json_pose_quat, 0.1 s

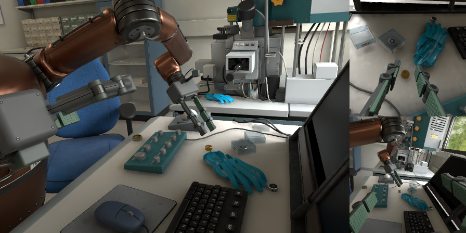R 536 -25 317, 16 98 -7, 89 -11 44, 138. L 581 454 81, 61 -28 -74, -42 -91 0, 36. Camera 812 -387 440, -35 87 -34, 93 35 -7
{"right": {"position": [0.536, -0.025, 0.317], "rotation": [0.315, -0.437, -0.587, -0.605], "gripper": 0.138}, "left": {"position": [0.581, 0.454, 0.081], "rotation": [0.079, 0.911, -0.202, 0.350], "gripper": 0.036}}

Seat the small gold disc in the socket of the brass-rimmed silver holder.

{"right": {"position": [0.536, -0.025, 0.318], "rotation": [0.314, -0.436, -0.587, -0.605]}, "left": {"position": [0.585, 0.453, 0.065], "rotation": [0.076, 0.911, -0.201, 0.351]}}
